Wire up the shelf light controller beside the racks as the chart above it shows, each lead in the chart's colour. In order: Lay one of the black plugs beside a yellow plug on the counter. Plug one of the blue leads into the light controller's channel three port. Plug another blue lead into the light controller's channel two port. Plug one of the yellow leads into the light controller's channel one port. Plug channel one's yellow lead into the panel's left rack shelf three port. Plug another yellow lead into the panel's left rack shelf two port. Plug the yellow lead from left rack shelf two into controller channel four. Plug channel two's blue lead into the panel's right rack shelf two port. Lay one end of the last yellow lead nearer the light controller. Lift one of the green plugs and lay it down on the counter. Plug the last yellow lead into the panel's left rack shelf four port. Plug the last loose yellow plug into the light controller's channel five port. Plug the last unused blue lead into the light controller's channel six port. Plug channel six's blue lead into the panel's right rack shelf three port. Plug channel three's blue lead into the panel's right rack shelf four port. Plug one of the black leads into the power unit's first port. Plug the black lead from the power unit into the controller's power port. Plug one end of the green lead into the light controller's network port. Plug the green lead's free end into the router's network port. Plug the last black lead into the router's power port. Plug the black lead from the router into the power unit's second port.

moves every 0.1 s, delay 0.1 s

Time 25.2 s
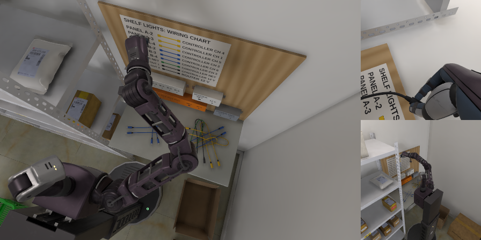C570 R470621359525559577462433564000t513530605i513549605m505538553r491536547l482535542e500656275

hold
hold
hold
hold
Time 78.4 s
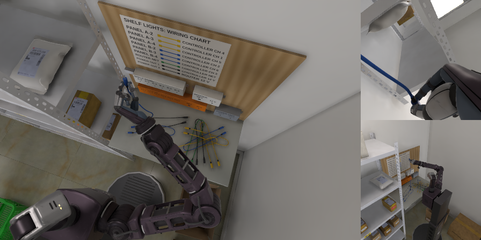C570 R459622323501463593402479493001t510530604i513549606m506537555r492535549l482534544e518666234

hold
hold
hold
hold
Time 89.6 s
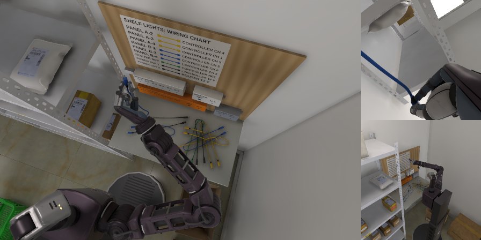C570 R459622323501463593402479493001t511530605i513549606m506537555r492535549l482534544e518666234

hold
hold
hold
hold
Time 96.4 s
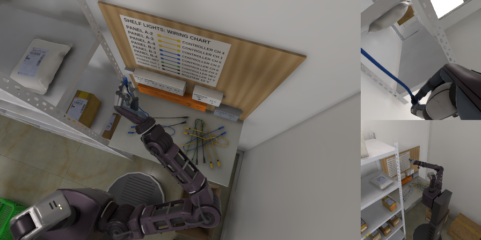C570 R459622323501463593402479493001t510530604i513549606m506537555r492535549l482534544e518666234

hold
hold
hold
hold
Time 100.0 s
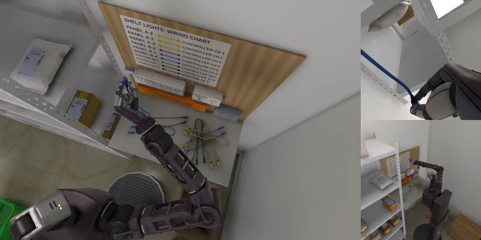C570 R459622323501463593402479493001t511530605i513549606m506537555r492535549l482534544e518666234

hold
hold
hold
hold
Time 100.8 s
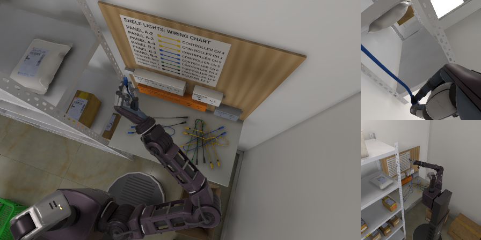C570 R459622323501463593402479493001t511530605i513549606m506537555r492535549l482534544e518666234

hold
hold
hold
Rt500508497
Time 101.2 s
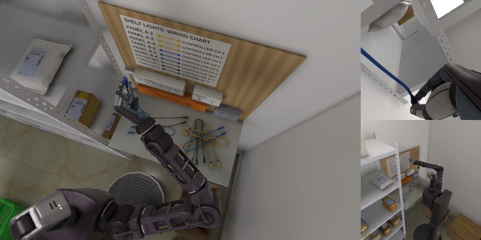C570 R459622323501463593402479493001t511530605i513549606m506537555r492535549l482534544e518666234

hold
hold
hold
hold
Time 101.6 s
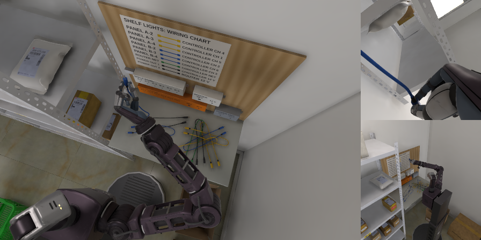C570 R459622323501463593402479493001t510530604i513549606m506537555r492535549l482534544e518666234

hold
hold
hold
hold
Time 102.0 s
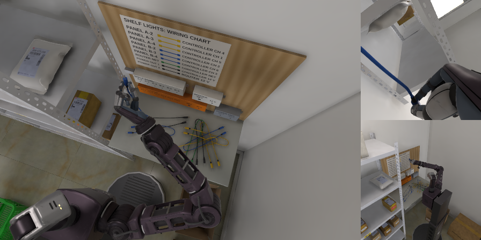C570 R459622323501463593402479493001t510530604i513549606m506537555r492535549l482534544e518666234

hold
hold
hold
hold
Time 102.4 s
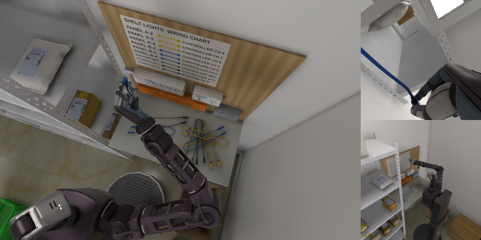C570 R459622323501463593402479493001t510530604i513549606m506537555r492535549l482534544e518666234

hold
hold
hold
hold
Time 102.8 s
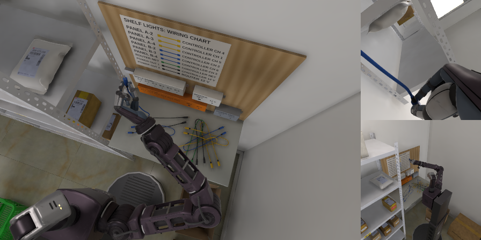C570 R459622323501463593402479493001t510530604i513549606m506537555r492535549l482534544e518666234

hold
hold
hold
hold
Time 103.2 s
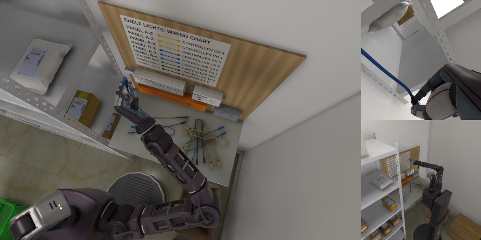C570 R459622323501463593402479493001t510530604i513549606m506537555r492535549l482534544e518666234

hold
hold
hold
hold
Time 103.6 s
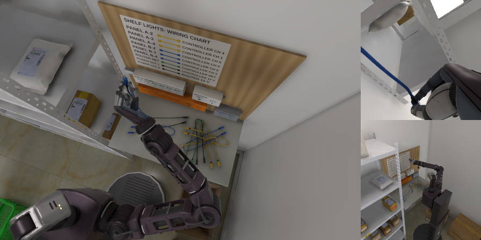C570 R459622323501463593402479493001t510530604i513549606m506537555r492535549l482534544e518666234

hold
hold
hold
hold
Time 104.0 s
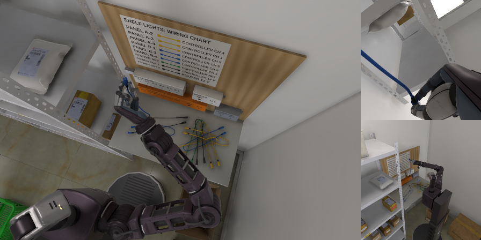C570 R459622323501463593402479493001t510530604i513549606m506537555r492535549l482534544e518666234

Rt502508498
hold
hold
hold
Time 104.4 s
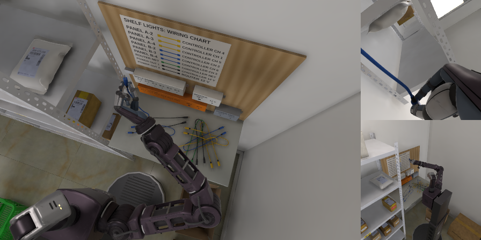C570 R459622323501463593402479493001t511529604i513549606m506537555r492535549l482534544e518666234

hold
hold
hold
hold
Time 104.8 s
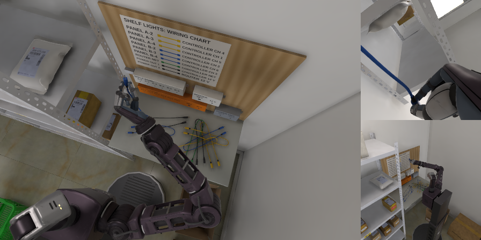C570 R459622323501463593402479493001t511529604i513549606m506537555r492535549l482534544e518666234

hold
hold
hold
hold
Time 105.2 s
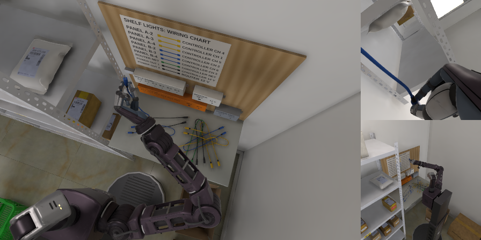C570 R459622323501463593402479493001t511529604i513549606m506537555r492535549l482534544e518666234

hold
hold
hold
hold
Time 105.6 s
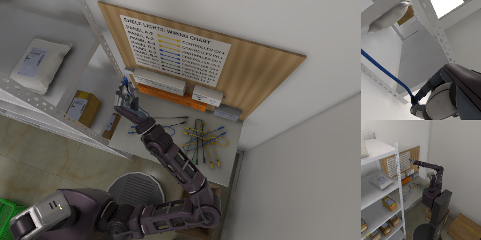C570 R459622323501463593402479493001t511529604i513549606m506537555r492535549l482534544e518666234

hold
hold
hold
hold
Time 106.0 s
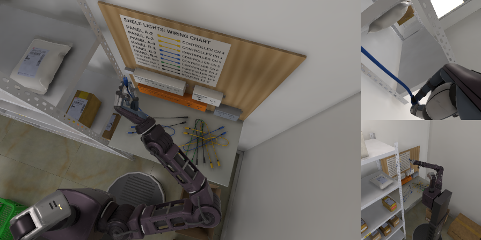C570 R459622323501463593402479493001t511529604i513549606m506537555r492535549l482534544e518666234

hold
hold
hold
hold
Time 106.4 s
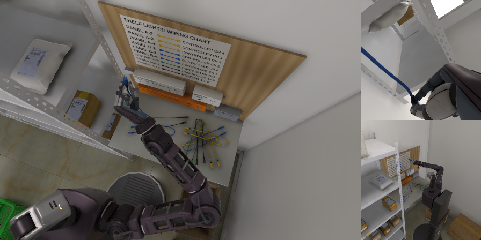C570 R459622323501463593402479493001t511529604i513549606m506537555r492535549l482534544e518666234

hold
hold
hold
hold
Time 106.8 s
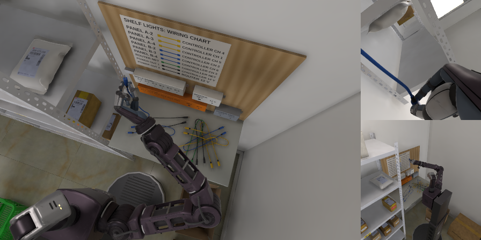C570 R459622323501463593402479493001t511529604i513549606m506537555r492535549l482534544e518666234

hold
hold
hold
hold
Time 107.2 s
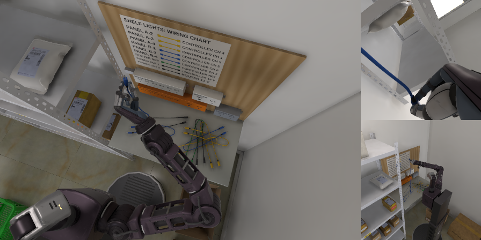C570 R459622323501463593402479493001t511529604i513549606m506537555r492535549l482534544e518666234

hold
hold
hold
hold
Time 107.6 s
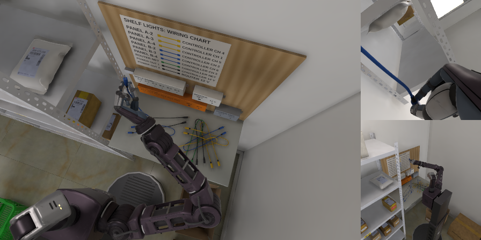C570 R459622323501463593402479493001t511529604i513549606m506537555r492535549l482534544e518666234

hold
hold
hold
hold
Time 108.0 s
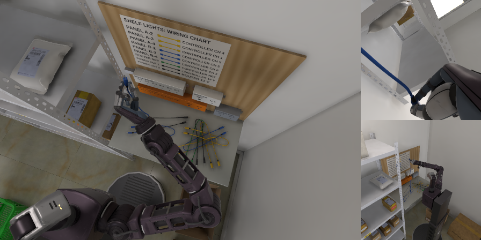C570 R459622323501463593402479493001t511529604i513549606m506537555r492535549l482534544e518666234

hold
R506496500501503500500
R514493500501505500500
R519491499502506500500
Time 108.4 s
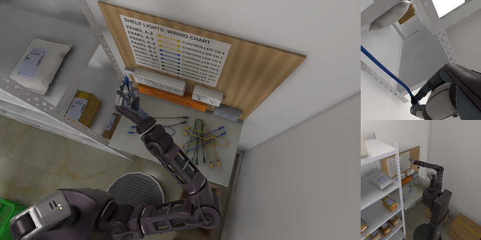C570 R461621323504463593402479496001t511529604i513549606m506537555r492535549l482534544e518666234

R519492499501506500500
R520494499501507500500
R519496499500507500500
R519498500500507501500t500508498i502491497
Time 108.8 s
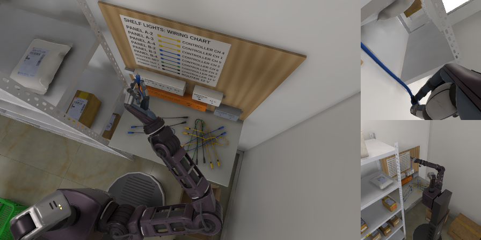C570 R469618322512461591402479504001t511529604i513549606m506537555r492535549l482534544e518665229

R519500500500506501500
R520503500499506501500
R520505500498505501500
R520507500498505501500
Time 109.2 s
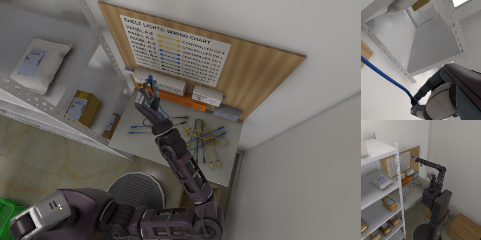C570 R478619322520462590403478512001t510529605i514548606m506537555r492535549l482534544e518665225

R520509500498505501500
R520511500498505502500
R519514501497505502500
R512525504491501499500t502509497
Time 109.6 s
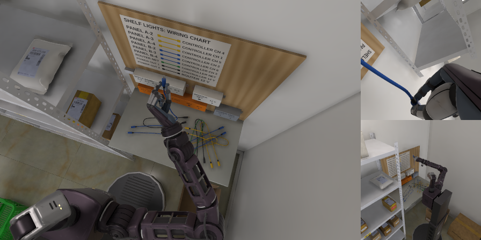C570 R487623322527465590405476519001t510529605i514548606m506537555r492535549l482534544e519668221

R502537505485497496500
R489544498481493493500t503510497
R478546488481492491500t503511497i501490497m500500499r500501499e498498481
R469543478482491491500t502512496i501488496l500501499e499503481
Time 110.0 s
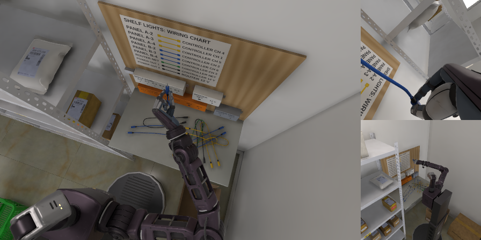C570 R487638322521482596403486518001t510529604i514549606m506537555r492535549l482534544e519668216

R464542474483490491500t502514496i501487495m500500498r500501498e500507484
R460540474484489492500t502515495i502485494e501508490
R458540476485489493500t503516494i503484493e503512498
R457539481485488496500t503517494e504511506
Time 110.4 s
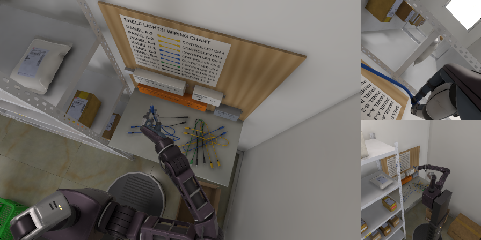C570 R472656312506503600400500506000t510530605i513548606m506537553r492536547l482535543e518669210

R456540485484486499500e503506512
R454540492484484502500t503516495
R454540500483483505500
R456540510482483509500
